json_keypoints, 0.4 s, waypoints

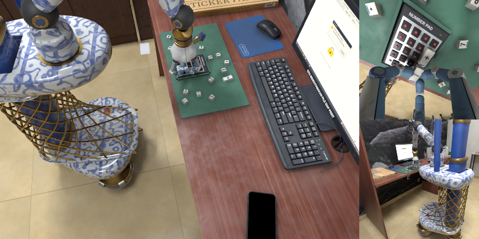R 504 -67 786, -1 0 -100, 16 -99 0, 16, tips 0 -20 132, 10 9 131, -12 9 130. Base. Camera 484 -822 1672, -1 52 -85, 100 -5 -4
{"arm": {"points": [505.0, -66.2, 906.1, 501.0, -49.0, 786.1, 506.6, -84.3, 786.1], "thumb": [0.0, -20.0, 132.5], "index": [9.5, 8.7, 130.5], "middle": [-11.8, 8.8, 130.2]}, "base": [0.0, 0.0, 0.000]}

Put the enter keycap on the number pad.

{"arm": {"points": [504.6, -66.4, 900.3, 501.9, -56.3, 780.3, 505.2, -77.2, 780.4], "thumb": [0.0, -14.4, 129.0], "index": [8.0, 4.1, 128.3], "middle": [-10.5, 5.6, 128.0]}, "base": [0.2, 0.0, 0.000]}
